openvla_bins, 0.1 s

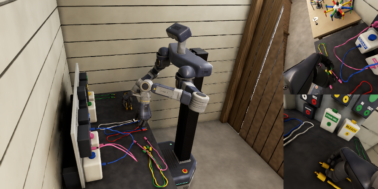R -130 105 1765, -5 94 33, -99 0 -15, 19, tips 16 31 124, 23 64 125, 6 64 125, -10 40 66, -21 39 59. L -28 165 1214, -39 62 68, -33 -79 52, 24, tips 15 -27 124, 24 -66 125, 6 -66 125, -10 -40 66, -21 -39 59. Base. Camera 1014, 2 -86 -51

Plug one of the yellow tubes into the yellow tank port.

128 131 129 128 128 128 58 128 128 128 128 128 128 128 128 128 128 128 128 128 128 128 128 128 128 128 128 128 64 128 128 128 128 128 128 128 128 128 128 128 128 128 128 128 128 128 128
